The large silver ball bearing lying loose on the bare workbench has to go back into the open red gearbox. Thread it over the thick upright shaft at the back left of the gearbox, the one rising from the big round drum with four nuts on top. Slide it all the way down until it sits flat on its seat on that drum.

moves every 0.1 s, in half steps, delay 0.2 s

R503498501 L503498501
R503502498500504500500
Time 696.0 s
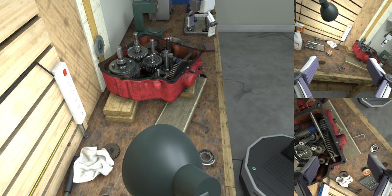C543 R543603450500600500557500418096e592520505 L623592282409507542536460584096e731537274

R505510492499510498500
R504522481498518497500
R503532467494528494500
R501540457494536494500
R501544452493540493500
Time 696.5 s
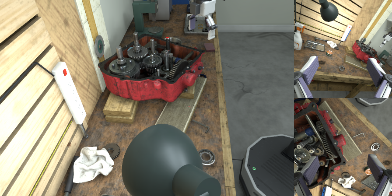C543 R543607448502600499549498413096e590519503 L623592282409507541535460584096e731537274

R502544451493540493500
R502544451491542494500 L504498502
R503544453491542494500
R501544452491542494500
R501544452491540494500
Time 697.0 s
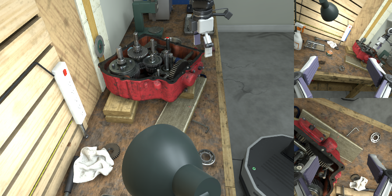C543 R543618435507600493516492402096e583517488 L623592282409507541535460584096e731537274

R501544452491540494500
R501544452493542493500
R501544452493542493500
R501544452491540494500
R501544452491540494500
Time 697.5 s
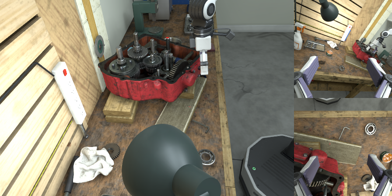C543 R543629423509598485480487403096e577518472 L623592282409507541535460584096e731537274

R501544452491540494500
R501544452491542494500
R501544452491542494500
R499544453491542494500
R499542453491540494500
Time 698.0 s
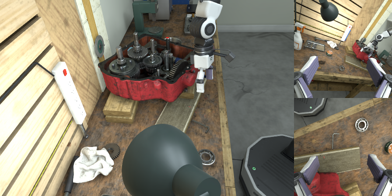C543 R543641410508597476447484417096e572523456 L623592282409507541535460584096e731537274

R499542453491540494500
R501544452491540494500
R499544453491540494500
R499544453491542494500
R499542453491542494500
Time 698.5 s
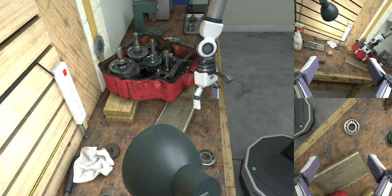C543 R543653398504595469420484441096e568530441 L623592282409507541535460584096e731537274

R499542453493540493500
R499542453491540494500
R499540458490542492500
R497534466491542494500
R497526473491540494500
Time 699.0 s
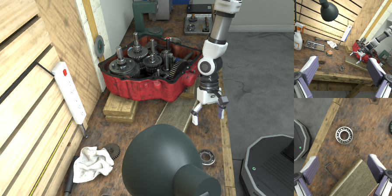C543 R543664385498593463404488474096e568540426 L623592282409507541535460584096e731537274

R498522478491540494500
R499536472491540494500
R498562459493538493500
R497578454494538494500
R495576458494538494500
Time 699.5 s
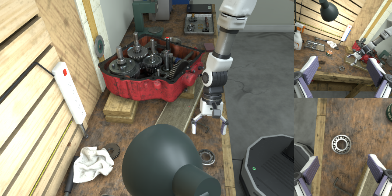C543 R542673378491591460401494510096e569548417 L624592282409507541535460584096e732537274

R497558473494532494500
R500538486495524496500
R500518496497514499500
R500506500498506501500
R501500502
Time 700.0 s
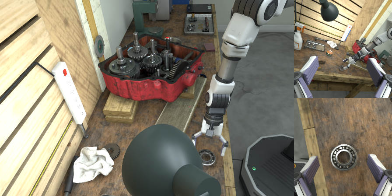C543 R541688369485590460407500536096e570564406 L623592282409507542535460584096e731537274

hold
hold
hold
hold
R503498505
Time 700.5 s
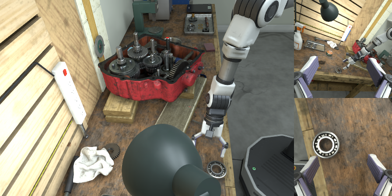C543 R541689369484590460407500537096e570565405 L623592282409507542536460584096e732537274

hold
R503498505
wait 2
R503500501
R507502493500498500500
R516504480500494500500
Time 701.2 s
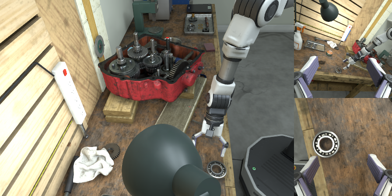C543 R541689369484590460407500537096e570564405 L623592282409507542536460584096e731537274

R526508460498490501500
R534512445497488499500
R531518452499488498500
R524524466500492500500
R511530484
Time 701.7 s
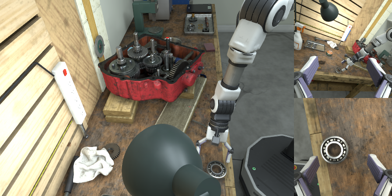C543 R546690362486590458405500532096e574567400 L623592282409507541535460584096e731537274

R504534495
R501532502
R501526502
R501514502
hold
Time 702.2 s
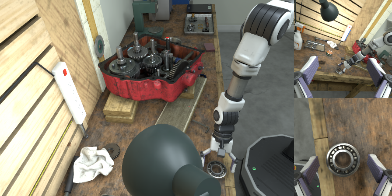C543 R548698357488590458404500528096e576575396 L623592282409507542536460584096e731537274

R502498503
R503498505500500500492
hold
hold
hold
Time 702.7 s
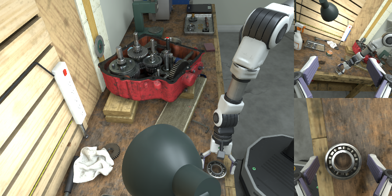C543 R548700356488590458404500528091e576577396 L624592282409507542536460584096e731537274

R502498503498500501460
R502498503498500501460
R502498503500500500460
R501498502499500498490
R501500502499500498490
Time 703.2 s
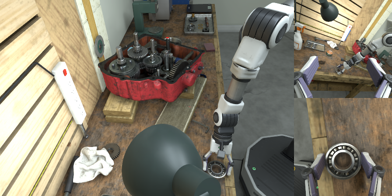C543 R548700357487590458404500528074e576577396 L623592282409507542536460584096e731537274

R502500503500500500490
hold
hold
hold
hold
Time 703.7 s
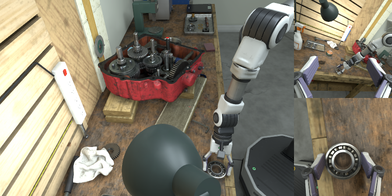C543 R548700356487590458404500528074e576577396 L624592282409507542536460584096e731537274

R493488504
R485474507
R472454508
R465440513
R461434513
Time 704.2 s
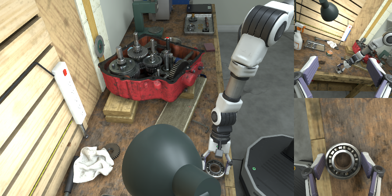C543 R546697357488590458404500528074e575575397 L623592282409507542536460584096e731537274

R463436516
R465438522
R466436529500504500500
R466426543500510500500
R464418556500516500500
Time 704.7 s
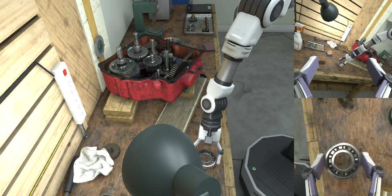C543 R536682360488590458404500528074e572564403 L623592282409507542536460584096e732537274

R464408566500518500500
R464408570500518500500
R463408568500518500500
R461408570500518500500
R461408570500518500500
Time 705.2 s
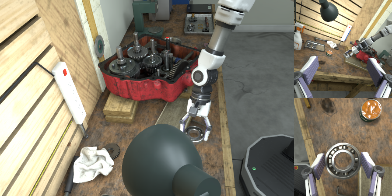C543 R526661374482590460409500541074e569546417 L623592282409507542536460584096e732537274

R461408570500518500500
R458412572500518500500
R454414574501518502500
R450420579501520502500
R447422581501520502500
